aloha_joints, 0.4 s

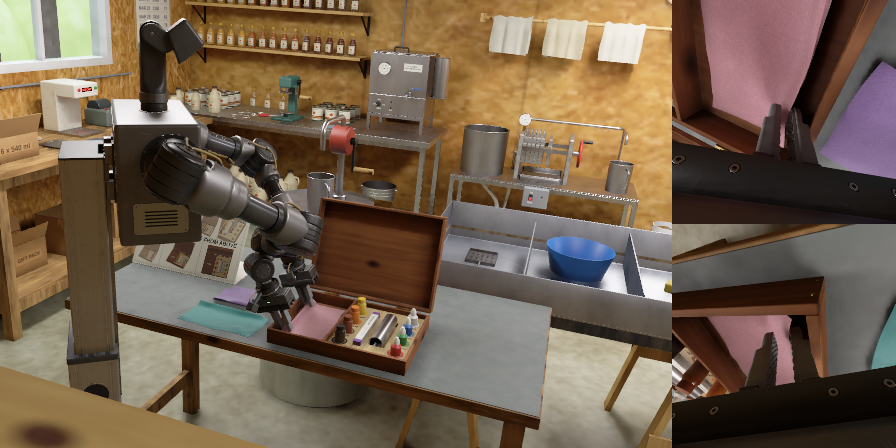R joints 60 -14 -117 78 -72 -47 135, 403 50 34, 39 -5 -92, -72 60 -34, 16. L joints 70 27 -122 92 -31 -32 16, 515 188 35, 34 -12 -93, -72 60 -34, 9. Torso joints 903. Base. Camera -58 -1533 924, 33 89 -32, 94 -33 6
[1.225, 0.478, -2.127, 1.609, -0.544, -0.565, 0.287, 0.08, 1.054, -0.252, -2.033, 1.353, -1.261, -0.815, 2.354, 0.15, 0.903, 0.000, 0.000, 0.000]

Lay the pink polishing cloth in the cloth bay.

[1.234, 0.477, -2.121, 1.618, -0.558, -0.566, 0.298, 0.17, 1.074, -0.254, -2.042, 1.371, -1.266, -0.797, 2.377, 0.18, 0.904, 0.000, 0.000, -0.001]
